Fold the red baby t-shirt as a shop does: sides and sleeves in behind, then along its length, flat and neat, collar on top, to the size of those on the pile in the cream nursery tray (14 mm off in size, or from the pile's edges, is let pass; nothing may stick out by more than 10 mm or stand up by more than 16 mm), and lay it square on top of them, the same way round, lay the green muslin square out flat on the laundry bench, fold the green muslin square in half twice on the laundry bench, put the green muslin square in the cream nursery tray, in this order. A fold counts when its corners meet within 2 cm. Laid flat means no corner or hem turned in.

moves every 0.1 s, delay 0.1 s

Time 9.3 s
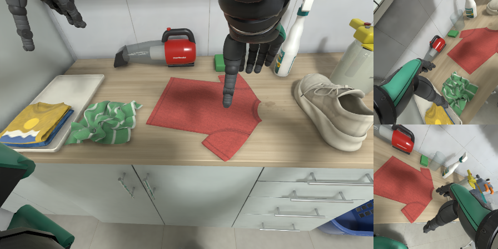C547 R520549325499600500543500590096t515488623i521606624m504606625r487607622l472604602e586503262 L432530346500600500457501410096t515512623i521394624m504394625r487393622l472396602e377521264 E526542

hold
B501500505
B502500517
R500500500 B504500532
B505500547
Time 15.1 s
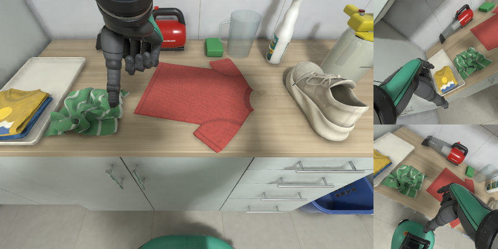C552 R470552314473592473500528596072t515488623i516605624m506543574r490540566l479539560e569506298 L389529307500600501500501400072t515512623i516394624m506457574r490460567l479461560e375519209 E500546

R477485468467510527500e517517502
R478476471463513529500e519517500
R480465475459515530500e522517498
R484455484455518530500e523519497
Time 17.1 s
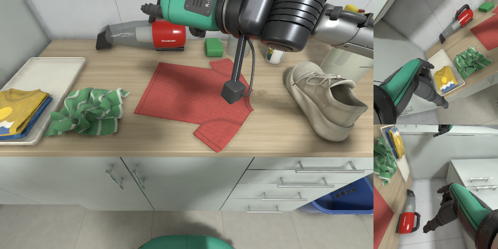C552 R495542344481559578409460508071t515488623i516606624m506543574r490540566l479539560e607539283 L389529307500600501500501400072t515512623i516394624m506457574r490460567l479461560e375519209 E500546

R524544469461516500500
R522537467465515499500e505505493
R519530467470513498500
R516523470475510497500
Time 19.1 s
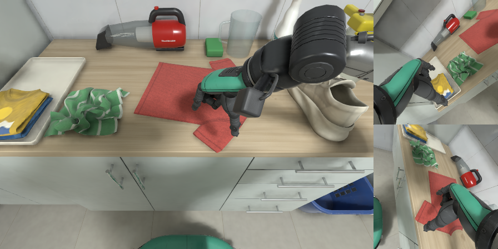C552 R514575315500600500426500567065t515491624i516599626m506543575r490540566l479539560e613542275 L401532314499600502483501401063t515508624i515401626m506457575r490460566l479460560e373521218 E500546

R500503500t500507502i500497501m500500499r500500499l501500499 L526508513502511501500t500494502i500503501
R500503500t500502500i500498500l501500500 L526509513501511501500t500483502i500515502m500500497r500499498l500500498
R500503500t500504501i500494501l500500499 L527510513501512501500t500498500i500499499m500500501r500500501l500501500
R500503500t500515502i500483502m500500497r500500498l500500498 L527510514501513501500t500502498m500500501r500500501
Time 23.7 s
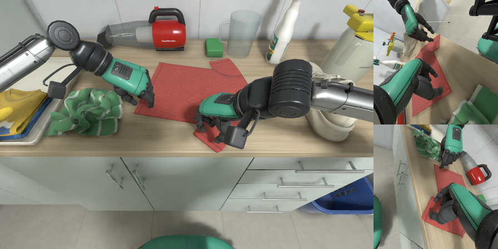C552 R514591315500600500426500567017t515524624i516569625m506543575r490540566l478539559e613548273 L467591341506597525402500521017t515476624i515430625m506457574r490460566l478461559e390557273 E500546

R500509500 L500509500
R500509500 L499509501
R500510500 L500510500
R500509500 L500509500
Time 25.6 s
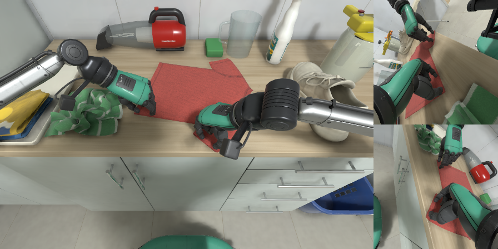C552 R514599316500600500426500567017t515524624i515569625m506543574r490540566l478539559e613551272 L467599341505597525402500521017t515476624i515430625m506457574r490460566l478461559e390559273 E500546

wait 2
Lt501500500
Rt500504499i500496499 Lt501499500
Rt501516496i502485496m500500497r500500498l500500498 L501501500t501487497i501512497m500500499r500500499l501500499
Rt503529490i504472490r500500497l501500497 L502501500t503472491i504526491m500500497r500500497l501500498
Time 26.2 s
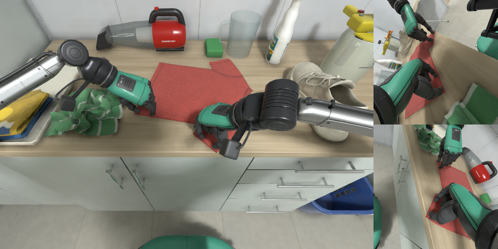C552 R514599316500600500426500567015t515525624i515568625m506543574r490540566l478539559e613551272 L467599341505597525402500521017t515476624i515430625m506457574r490460566l478461559e390559273 E500546

Rt505538482i507464481m500500497 L503500500t505461483i507537483l501500497
Rt504530485i506472485m500500497r500500497l501501497 L503499500t505468484i506530484m500500497r500500497
Rt504528486m500500497r500500497 L502499499t504471485m500500497r500500497l501500497
Rt504529485i506472485m500500497l500500498 L502500499i506527485m500500497r500500497
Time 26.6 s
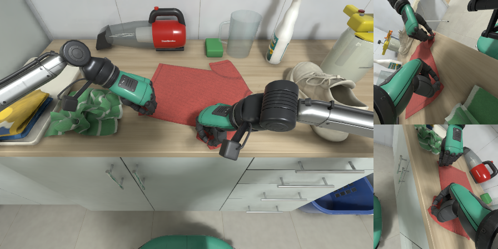C552 R514600316500600500426500567000t516540621i517554622m506543570r490540562l479540556e613551272 L468599341505597525402500521000t516460621i517446621m506457570r490460563l479461556e391559273 E500546

Rt504531484i506471483m500500497r500500497l500500498 Lt505469483i506528484m500500497r500500497l500500498
Rt505533482i507469481m500500497l500500498 L502500500t505468482i506530482m500500497r500500497l500500498
Rt504532483i506470482m500500497r500500497l500501498 L502500500m500500497l500499498
Rt505533481i507467480m500500497r500501498l500501498 L502500499t505467481i507531481m500500497r500499498
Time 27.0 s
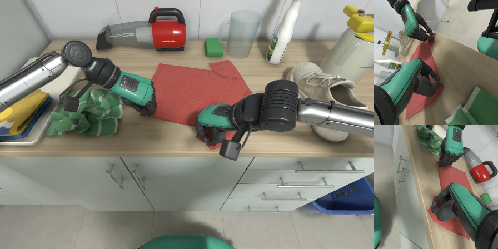C552 R514599316500600500426500567000t516540621i517554623m506544567r491540559l479540553e613551272 L469599341505597525402500521000t516459621i517446622m506457567r490460559l479461553e391560273 E500546

R500500500t505534481 L502500499i507532481m500500497l500499499
Ri507466479m500501498r499501499l500501499 L502500499t505466481m500499498r500499499l500499499
Rt505535480r499501499l500501499 L503500500t505465480i507532480r499499499
Rt505536479i507465478 Li507533479m500499499l500499499
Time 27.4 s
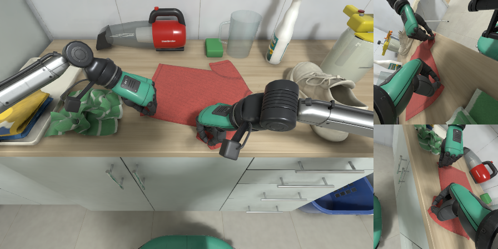C552 R514599316500600500426500567000t516540622i517554623m506544564r490541557l478541552e613551272 L470599341505597525402500521000t515460622i517447623m506456563r490459557l479459552e391560273 E500546

Rm500501499r500501499 Lt506464479r500499499
Ri508465477r500501499 Lr500499499l500499499
Rt506536479i508464477 Lt505463479i507534478
Rt506536479r500501499 Lr500498499
hold
Ri508464476 Lt506463478
Li508535477
hold
R500500500 L500500500
R500498500499500501500 L500498500
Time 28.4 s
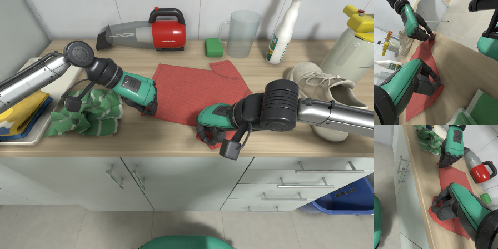C552 R514599316500600500426500567000t515541622i517554624m506545563r490543556l478542551e613551272 L470599341505597525402500521000t515459623i517447624m506455563r490457556l478458551e392560274 E500546

R501497500 L500497499
R501496499499500501500 L500496499
R500495498499500501500 L500495499
R500495498498500502500 L500494498
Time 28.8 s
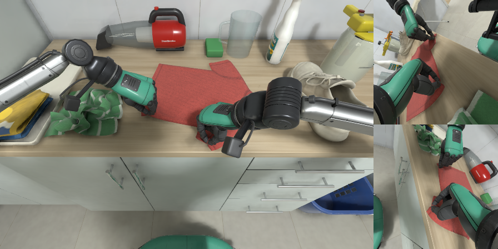C552 R514598315499600499426500567000t515541622i517554624m506545563r490543556l478542551e613551271 L470598340505597525402500521000t515459623i517447624m506455563r490457556l478458551e391560273 E500546

R500496498498500502500 L500495497
R501496498498500502500 L500497497
R501496497496499503500 L500497496
R501497496496499504500 L500497495
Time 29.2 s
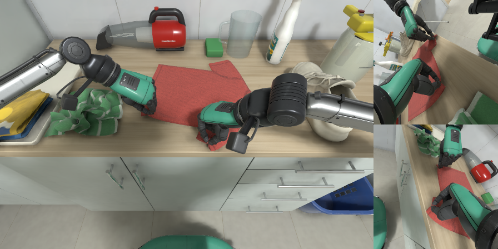C552 R514596314496600495426500567000t515541622i517554624m506545563r490543556l478542551e614550270 L470596339505597525402500521000t515459623i517447624m506455563r490457556l478458551e391559273 E500546

R501497495496499504500 L500498494
R501497493495499504500 L500498492
R500497495 L500498493
R500499497498500501500
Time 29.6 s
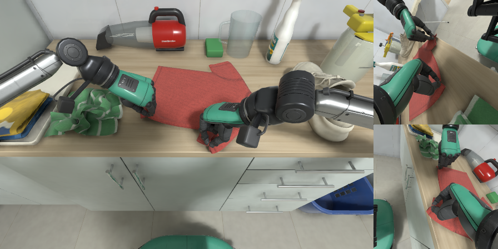C552 R514595312490599489425500566000t515541622i517554624m506545563r490543556l478542551e616549268 L470595336505597525402500521000t515459623i517447624m506455563r490457556l478458551e389558272 E500546

hold
hold
hold
hold
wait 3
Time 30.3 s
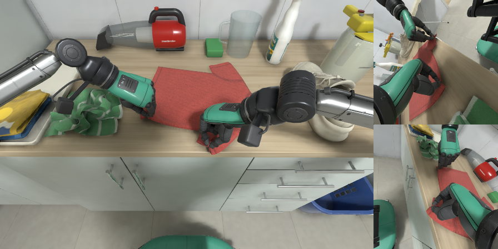C552 R514595311489599487425500566000t515541622i517554624m506545563r490543556l478542551e616549268 L470595336505597525402500521000t515459623i517447624m506455563r490457556l478458551e389558271 E500546

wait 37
L500500499
R501499496498499502500 L500499495
R502498492497499503500 L500498491
R502497490496499504500 L500498489
R501497489495499504500 L500499488
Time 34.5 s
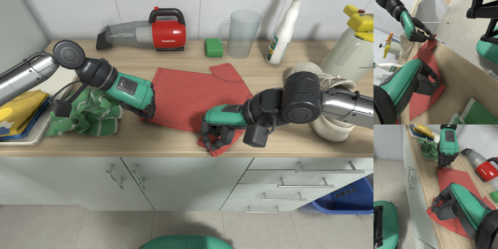C552 R514594309487598484424500565000t515541622i517554624m506545563r490543556l478542551e617548266 L470595333505597525402500521000t515459623i517447624m506455563r490457556l478458551e388558270 E500546

R501498489495499504500 L500499487
R501498489496499504500 L500499487
R502499488496499503500 L500499487
R502499488496499503500 L500499487
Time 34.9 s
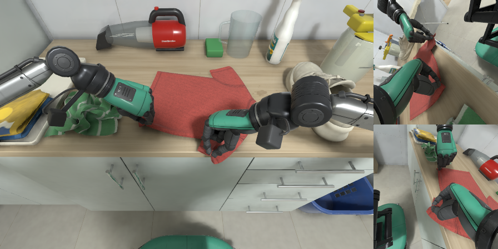C552 R515593304481596478423500564000t515541622i517554624m506545563r490543556l478542551e619547263 L470595328505597525402500521000t515459623i517447624m506455563r490457556l478458551e386557267 E500546

R501499489496500503500 L500499487
R501499490497500502500 L500499489
R501500494 L500499493
R500500498499499501500
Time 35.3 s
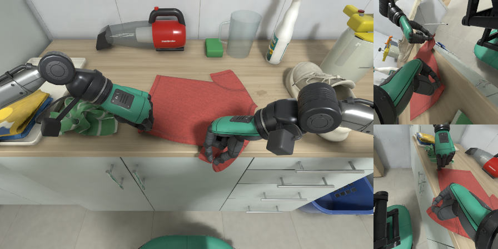C552 R515593299478594473423500564000t515541622i517554624m506545563r490543556l478542551e621547260 L470594323505597525402500521000t515459623i517447624m506455563r490457556l478458551e383556264 E500546

hold
R500500501500500500500
L500500500
hold
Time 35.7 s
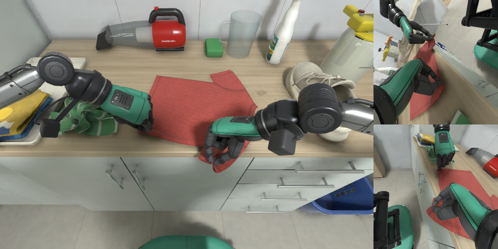C552 R515593299478594472423500563000t515541622i517554624m506545563r490543556l478542551e621546259 L470594322505597525402500521000t515459623i517447624m506455563r490457556l478458551e383556263 E500546

R500499500
R501496501500499500500 L500498501499500500500
R501493502500498500500 L500497502497500500500
R501492503500497500500 L500496502496500501500
R501491504500497500500 L500496502496500501500
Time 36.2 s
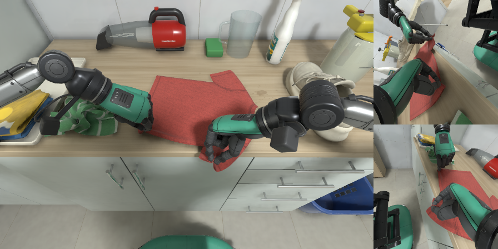C552 R516592300478594472422500562000t515541622i517554624m506545563r490543556l478542551e621546260 L470594323505597523402501521000t515459623i517447624m506455563r490457556l478458551e384556264 E500546

R501490505500497500500 L501496503496500501500
R501490506500497500500 L501496504496500501500
R502490507500496500500t506536479 L500496504496500501500
R502490508501496500500 L500496504495500501500
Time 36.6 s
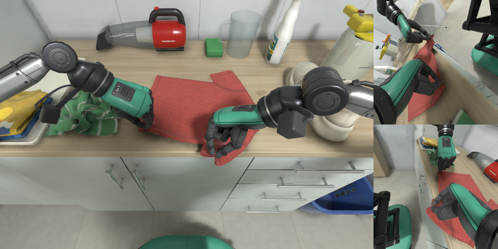C552 R516588302479594471419500559000t515541622i517554624m506545563r490543556l478542551e620546261 L470592324504598517402500521000t515459623i517447624m506455563r490457556l478458551e386556268 E500546

R502490509501496499500i508463476 L500496504495500502500
R502491509500496499500 L501497505495500502500
R502492510500495500500t506536478 L501497506494500501500
R502493511500494500500 L501498506493500501500
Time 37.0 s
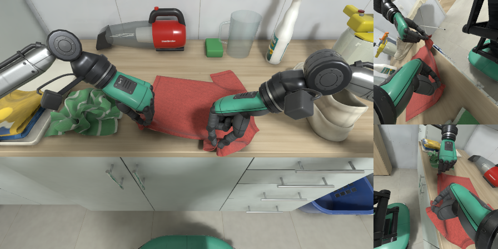C552 R517584305482594471415500553000t515542622i517555624m506545563r490543556l478542551e619545264 L470591326502600510402500521000t515459623i517447624m506455563r490457556l478458551e389557272 E500546

R502494513500494500500 L501499507493499502500
R502495514500494500500 L502499508493499502500
R503495516500493500500 L502499508492499502500
R503495518500493500500e492499514 L502498509492499502500
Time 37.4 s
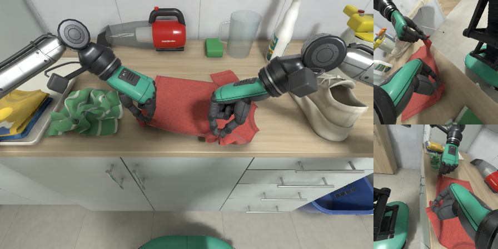C552 R518581311485594469411500545000t515542622i517555624m506545563r490543556l478542551e616546268 L471590328500600499402500520000t515459623i517447624m506455563r490457556l478458551e393557277 E500546

R503496519500493500500 L502499510492499502500e511497514
R503497519500493500500t506536478 L502499510492499502500
R503498519500493500500 L502499509492499502500
R503499519501493500500 L502500508493498501500
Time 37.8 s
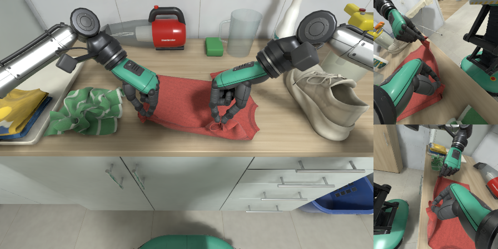C553 R519579319488594468406500535000t515542622i517555624m506545563r490543556l478542551e612546274 L472589332497599486402500519000t515459623i517447624m506455563r490457556l478458551e399556283 E500546

R503500518501493500500 L502500508494498501500
R503502517500494500500 L502500507494499501500
R503504517500495500500 L502501507494499501500
R503506517500495499500 L501502507495499501500
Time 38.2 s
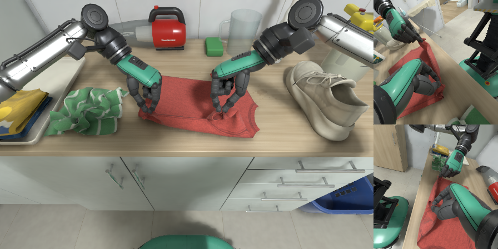C553 R521579327491594467403500525000t515542622i517555624m506545563r490543556l478542551e607547280 L473589335496597475401501516000t515459623i517447624m506455563r490457556l478458551e404556287 E500546

R503507517500494499500 L501503507495499501500
R503507516500494500500 L501503506495499501500
R502508514501495500500 L501502506495499501500
R502508513501496500500 L501502505496499501500
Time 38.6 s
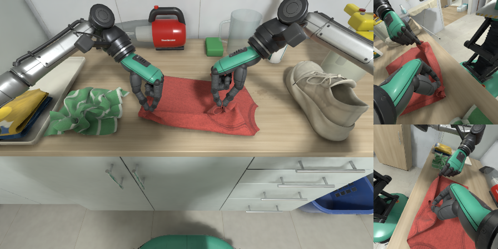C553 R522582334494594466401500517000t515542622i517555624m506545563r490543556l478542551e602549285 L473590337496594467401501515000t515459623i517447624m506455563r490457556l478458551e409556290 E500546

R502508511500496500500 L501502505497499501500
R502508510500496500500 L501503504497500501500
R502508509500497500500i508462475 L501503503497500501500
R502509508500497499500 L501503503
